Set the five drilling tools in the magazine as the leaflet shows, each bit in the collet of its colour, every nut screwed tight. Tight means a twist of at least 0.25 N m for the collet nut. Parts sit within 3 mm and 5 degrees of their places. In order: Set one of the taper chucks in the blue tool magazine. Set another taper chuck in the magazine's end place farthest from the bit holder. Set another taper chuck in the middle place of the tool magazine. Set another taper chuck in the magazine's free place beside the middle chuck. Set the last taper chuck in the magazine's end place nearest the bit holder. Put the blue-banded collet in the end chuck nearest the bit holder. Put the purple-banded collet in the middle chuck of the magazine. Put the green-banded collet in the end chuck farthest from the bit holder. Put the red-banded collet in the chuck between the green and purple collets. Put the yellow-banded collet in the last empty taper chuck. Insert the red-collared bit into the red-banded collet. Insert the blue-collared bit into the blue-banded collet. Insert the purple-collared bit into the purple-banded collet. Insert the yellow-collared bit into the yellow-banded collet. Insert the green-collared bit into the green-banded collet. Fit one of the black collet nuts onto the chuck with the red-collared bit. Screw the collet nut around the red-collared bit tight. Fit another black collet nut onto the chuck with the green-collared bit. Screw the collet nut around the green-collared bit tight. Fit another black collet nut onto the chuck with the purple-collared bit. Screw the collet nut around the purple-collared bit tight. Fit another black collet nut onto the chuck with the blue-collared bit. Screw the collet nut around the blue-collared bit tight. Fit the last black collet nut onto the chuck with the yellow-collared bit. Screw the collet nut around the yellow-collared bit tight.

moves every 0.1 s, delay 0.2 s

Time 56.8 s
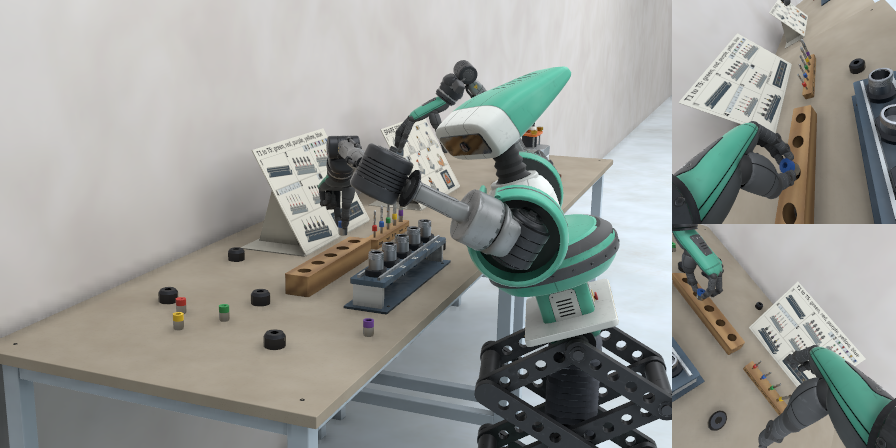C514 R559603864500600500401500511096t515488623i521606624m504606625r487607622l472604602e633621872 L511634798500600499511499401013t515467624i524441625m506438625r490458557l478458551e524586690

L549491519500508499500e506490519
L549489520500508500500e507490520
L549490519500508500500e508491522
L548491519501509499500e509491523
L544493518501508499500e508494523
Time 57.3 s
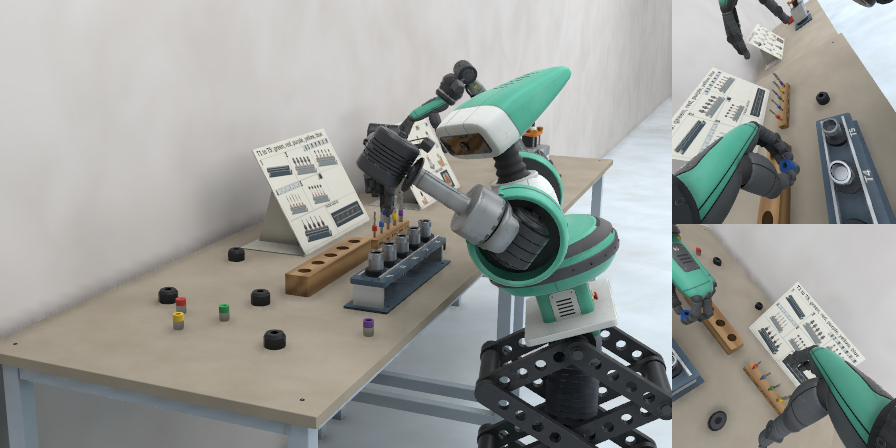C514 R559603864500600500401500511096t515488623i521606624m504606625r487607622l472604602e634621872 L538630808500600499497499400013t516467624i524441625m506438625r490457556l478458551e527579700

L534499514500508500500e505498518
L522505508500507500500
L510505504501505500500
hold
hold
